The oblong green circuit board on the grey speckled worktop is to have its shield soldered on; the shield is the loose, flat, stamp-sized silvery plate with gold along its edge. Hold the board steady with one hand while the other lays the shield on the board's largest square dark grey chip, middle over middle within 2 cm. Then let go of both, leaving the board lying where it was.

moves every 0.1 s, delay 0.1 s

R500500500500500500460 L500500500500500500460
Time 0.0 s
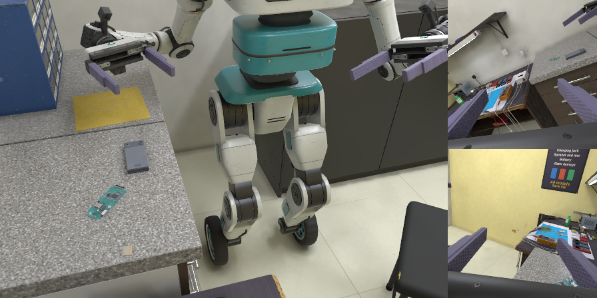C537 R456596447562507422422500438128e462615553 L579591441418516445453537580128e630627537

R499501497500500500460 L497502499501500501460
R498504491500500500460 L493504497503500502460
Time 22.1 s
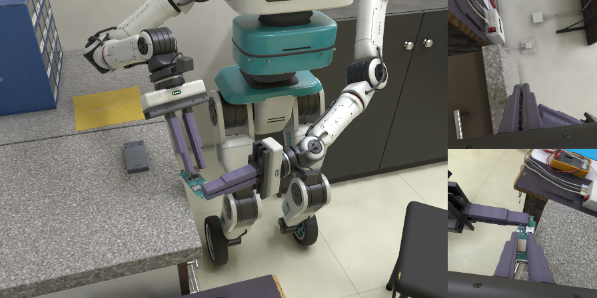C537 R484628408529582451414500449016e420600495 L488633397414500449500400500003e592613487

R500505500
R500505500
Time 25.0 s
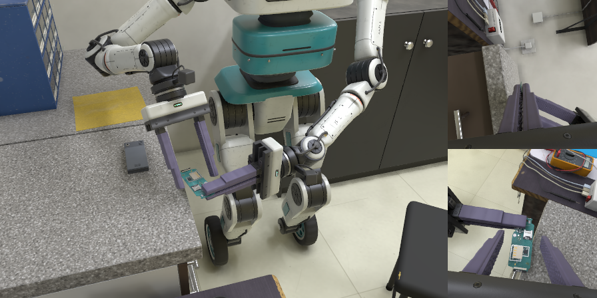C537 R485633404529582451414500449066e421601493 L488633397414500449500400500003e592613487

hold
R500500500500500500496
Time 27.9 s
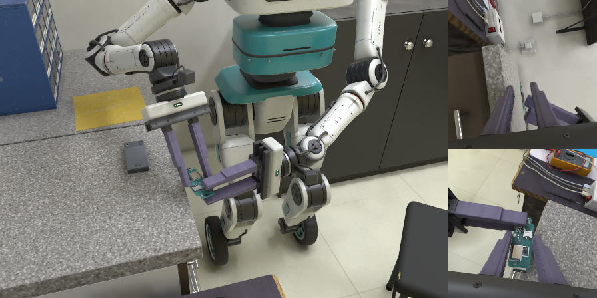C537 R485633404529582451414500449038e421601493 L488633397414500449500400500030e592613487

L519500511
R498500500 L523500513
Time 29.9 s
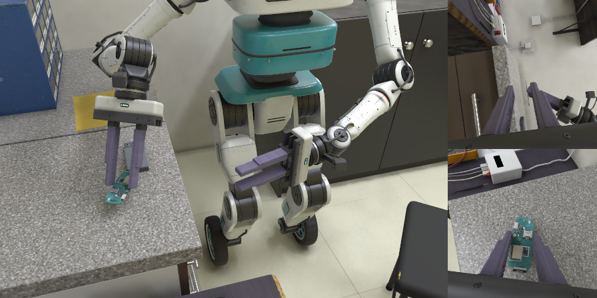C537 R445632399487582444403501523038e423605499 L505634407414500449500400500030e613619495

R484510498500511500500
R488513500500507500500
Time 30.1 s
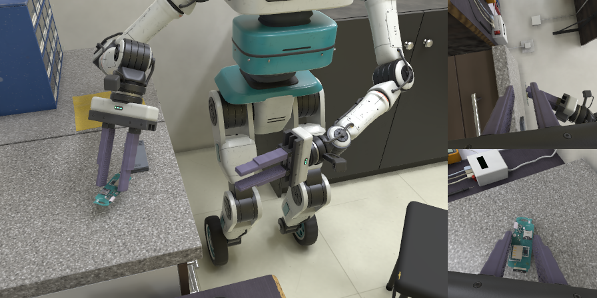C537 R440633399481582446406500533038e424606498 L505634407414500449500400500030e613619495

R493515500
R496513500499501500500
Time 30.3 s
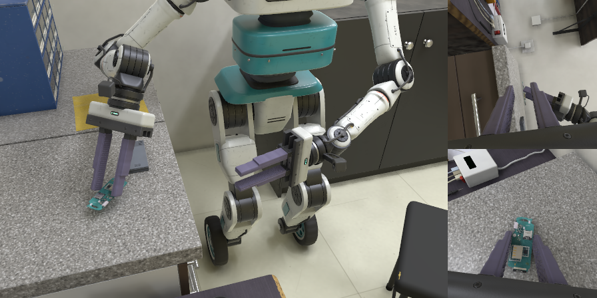C537 R437636398478582447408500539038e425607499 L505634407414500449500400500030e613619495

R498510500
R500506500500500500500
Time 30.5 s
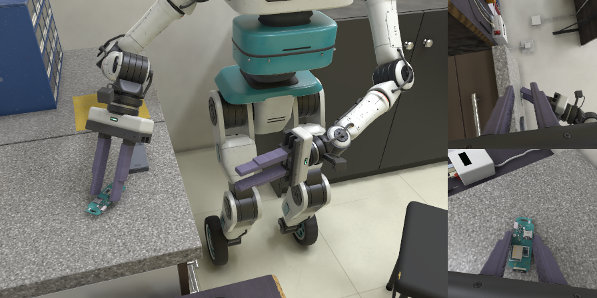C537 R436639399478582447408500540038e425608500 L505633407414500449500400500030e613619495

R501504500
hold
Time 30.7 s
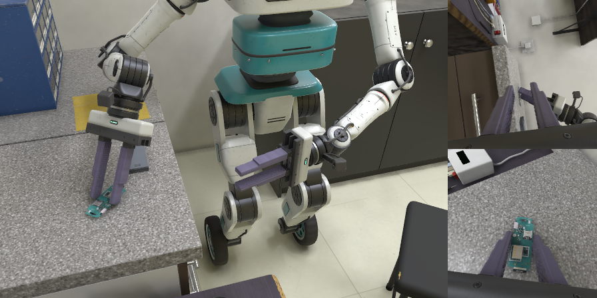C537 R436640399477582447408500540038e426608501 L505633407414500449500400500030e613618495

hold
R500500500500500500532
hold
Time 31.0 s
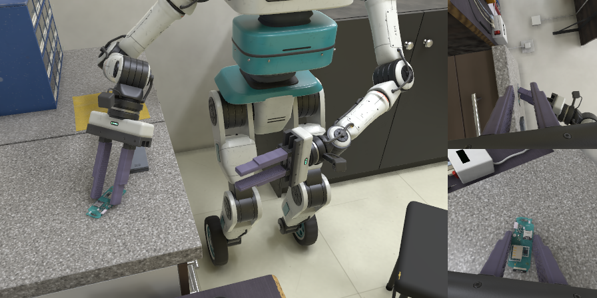C537 R436641398477582447408500540038e426608501 L505633407414500449500400500030e613618495

hold
hold
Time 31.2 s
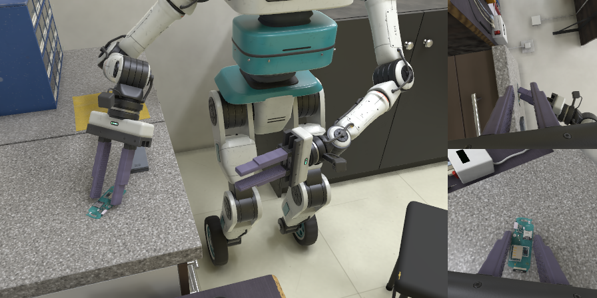C537 R436641398477582447408500540052e426608501 L505634407414500449500400500030e613619495

hold
hold
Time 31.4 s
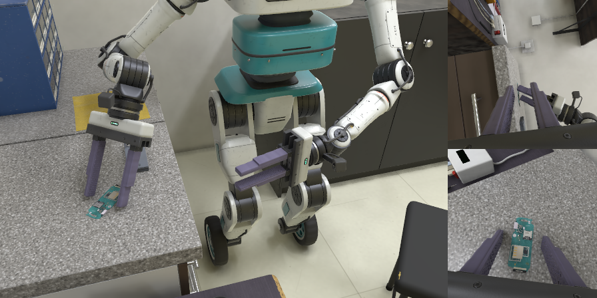C537 R436641398477582447408500540070e426608501 L505633407414500449500400500030e613619495

R500499500
R500493500
R501485502e500499496
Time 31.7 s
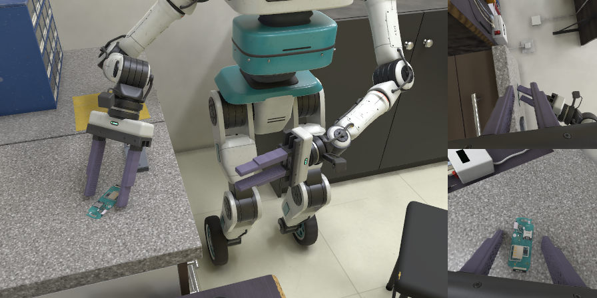C537 R436640399477582447408500540070e426608501 L505634407414500449500400500030e613619495

R503476506
R504468509
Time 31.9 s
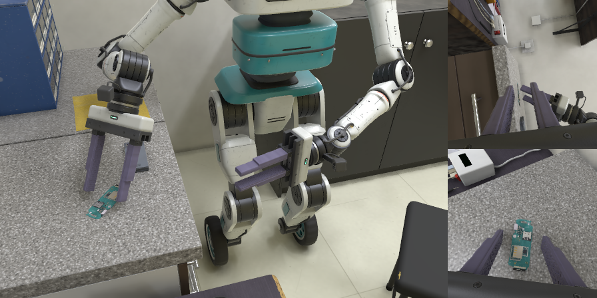C537 R437634400477582447408500540070e425607500 L505634407414500449500400500030e613618495

R505462513e483478493
R506460516e475466494
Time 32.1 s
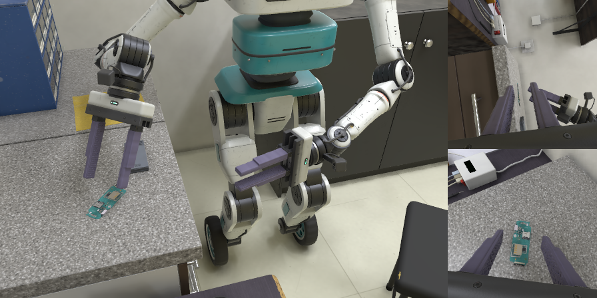C537 R438628402478582447408501540070e424606499 L505634407414500449500400500030e613618495

R507465516e479469495
R506473513e485474496
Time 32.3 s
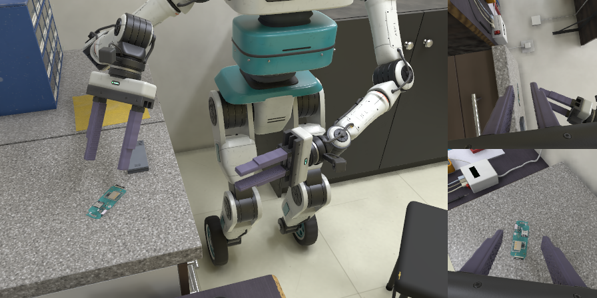C537 R439619405477582447408500540070e419599498 L505633407414500449500400500030e613619495

R504482509e491483497
R503488506
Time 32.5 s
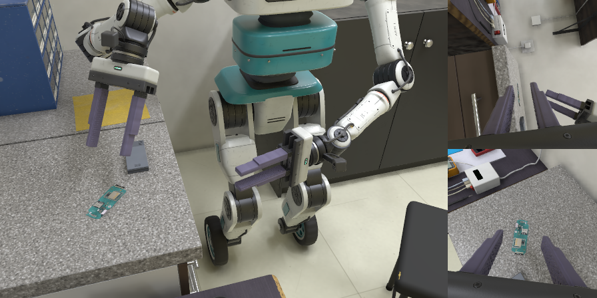C537 R441613408477582447408500540070e415592497 L505633407414500449500400500030e613619495

hold
R500499500
